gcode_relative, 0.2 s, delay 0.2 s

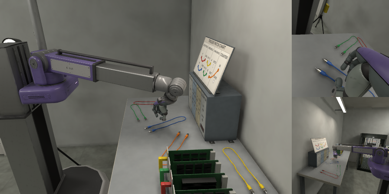R 670 -220 72, -6 -5 -100, -52 86 -1, 7, tips 17 29 104, 18 66 105, 6 37 87, -8 31 79, -18 32 70. Base. Camera 628 -1193 589, -2 93 -37, 100 0 -5

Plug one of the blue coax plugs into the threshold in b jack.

G91 G1 X-0.1 Y-0.3 Z0.1 A0.0 B0.0 C0.0 S6.6
